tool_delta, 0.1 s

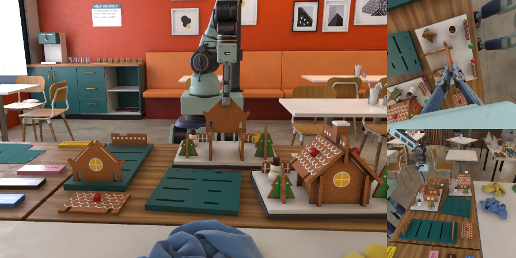R 107 181 1147, 0 100 0, 7 0 100, 7. Base. Camera 382, 0 24 97, 100 1 0

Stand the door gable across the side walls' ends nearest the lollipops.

R500500523500500500493
